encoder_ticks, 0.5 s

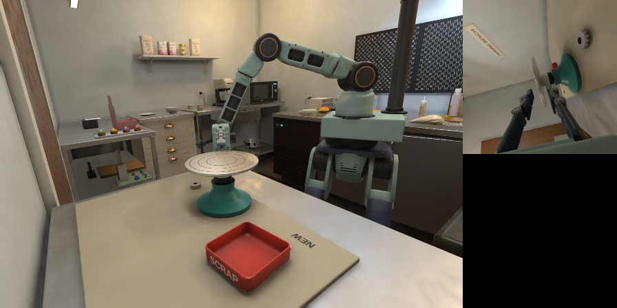R joints 54 66 -6 89 91 95 -64, 534 -288 124, 82 57 0, -1 0 -100, 34. Torso joints 383. Camera 1077 101 306, -80 -52 -28, -53 84 -5
2666,2797,1982,3055,3081,3131,1319,34,383

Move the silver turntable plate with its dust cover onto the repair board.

2622,2796,2015,3050,3120,3077,1326,34,383
